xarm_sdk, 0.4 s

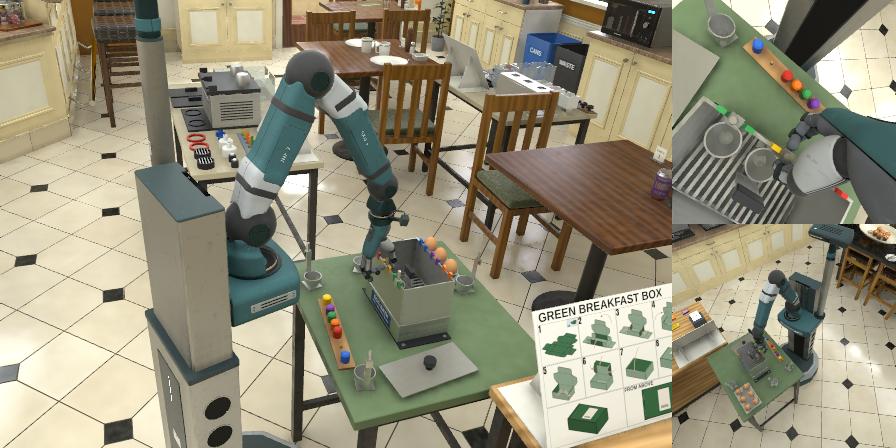R 441 -62 170, 60 -23 -77, -71 30 -64, 28, tips 18 53 118, 23 72 97, 4 120 123. Base. Camera -440 -996 1033, 51 69 -51, 82 -57 5
arm.set_servo_cartesian([440.6, -61.7, 170.1, -140.1, 0.9, -112.0])
arm.set_gripper_position(247)
arm.move_thumb(18.2, 52.9, 117.5)
arm.move_index(22.7, 72.0, 97.4)
arm.move_middle(4.0, 119.7, 122.8)
base.move(0.0, 0.0, 0.0)

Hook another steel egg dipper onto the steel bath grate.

arm.set_servo_cartesian([440.4, -61.6, 170.1, -140.1, 0.8, -112.0])
arm.set_gripper_position(312)
arm.move_thumb(18.1, 44.9, 121.5)
arm.move_index(22.5, 71.2, 98.0)
arm.move_middle(4.1, 119.8, 122.7)
base.move(-0.1, 0.0, 0.0)
